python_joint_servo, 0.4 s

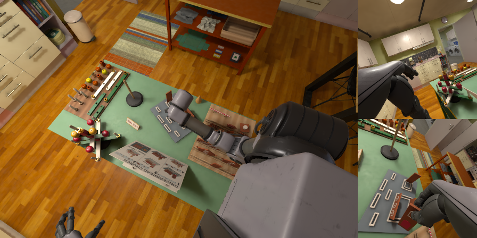R joints -7 6 110 -14 -91 40, 360 -356 238, -28 7 -96, 70 -66 -26, 1, tips 15 37 124, 21 54 126, 5 53 125, -12 42 56, -28 40 51. L joints -29 5 140 13 -43 10, 394 237 394, 50 -28 -82, -87 -9 -49, 96, tips 15 12 123, 26 -105 124, 5 -106 125, -16 -106 122, -40 -102 103. Torso joints 714. Base. Head -59 69. Camera 189 -48 1001, 19 -31 -93, -85 -52 0
right.servo_j([-0.130, 0.112, 1.925, -0.242, -1.593, 0.692])
right.gripper.move(0.001)
right.move_thumb(0.015, 0.037, 0.124)
right.move_index(0.021, 0.054, 0.126)
right.move_middle(0.005, 0.053, 0.125)
right.move_ring(-0.012, 0.042, 0.056)
right.move_little(-0.028, 0.040, 0.051)
left.servo_j([-0.499, 0.095, 2.451, 0.228, -0.754, 0.175])
left.gripper.move(0.096)
left.move_thumb(0.015, 0.012, 0.123)
left.move_index(0.026, -0.105, 0.124)
left.move_middle(0.005, -0.106, 0.125)
left.move_ring(-0.016, -0.106, 0.122)
left.move_little(-0.040, -0.102, 0.103)
torso.move(0.714)
base.move(0.000, 0.000, 0.000)
head.move(-1.023, 1.202)

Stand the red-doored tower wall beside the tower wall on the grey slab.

right.servo_j([-0.008, 0.113, 1.729, -0.384, -1.566, 0.975])
right.gripper.move(0.000)
right.move_thumb(0.017, 0.053, 0.118)
right.move_index(0.020, 0.046, 0.122)
right.move_middle(0.005, 0.045, 0.121)
right.move_little(-0.027, 0.040, 0.051)
left.servo_j([-0.498, 0.097, 2.451, 0.228, -0.755, 0.176])
head.move(-1.021, 1.201)
